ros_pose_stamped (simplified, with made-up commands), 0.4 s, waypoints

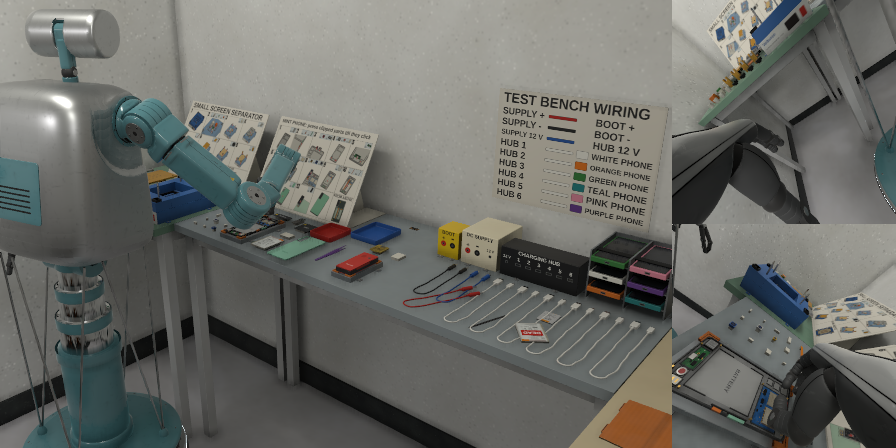R 464 -294 841, 0 1 -100, 45 89 1, 5, tips 18 33 106, 18 61 108, 6 44 75. L 80 305 721, 0 0 -100, -100 -1 0, 96, tips 15 12 123, 21 -106 124, 4 -106 125. Base. Camera -1157 -1361 1543, 83 42 -36, 45 -89 -1
right_pose: {position: {x: 0.4645, y: -0.2936, z: 0.8411}, orientation: {x: -0.230, y: -0.973, z: -0.007, w: 0.001}}
right_gripper: {position: 0.0048}
right_thumb: {thumb_x: 0.0176, thumb_y: 0.0327, thumb_z: 0.1064}
right_index: {index_x: 0.0179, index_y: 0.0612, index_z: 0.1082}
right_middle: {middle_x: 0.0061, middle_y: 0.0438, middle_z: 0.0746}
left_pose: {position: {x: 0.0802, y: 0.3054, z: 0.7205}, orientation: {x: -0.710, y: 0.704, z: 0.001, w: 0.000}}
left_gripper: {position: 0.0960}
left_thumb: {thumb_x: 0.0152, thumb_y: 0.0120, thumb_z: 0.1231}
left_index: {index_x: 0.0212, index_y: -0.1057, index_z: 0.1242}
left_middle: {middle_x: 0.0041, middle_y: -0.1062, middle_z: 0.1253}
base: {forward: 0.0000, left: 0.0000, turn_left: 0.000}

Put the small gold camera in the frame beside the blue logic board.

right_pose: {position: {x: 0.4672, y: -0.2410, z: 0.8410}, orientation: {x: -0.479, y: -0.878, z: -0.002, w: -0.003}}
right_gripper: {position: 0.0052}
right_thumb: {thumb_x: 0.0177, thumb_y: 0.0328, thumb_z: 0.1065}
right_index: {index_x: 0.0177, index_y: 0.0614, index_z: 0.1082}
right_middle: {middle_x: 0.0060, middle_y: 0.0431, middle_z: 0.0747}
left_pose: {position: {x: 0.0802, y: 0.3055, z: 0.7203}, orientation: {x: -0.710, y: 0.704, z: 0.001, w: 0.000}}
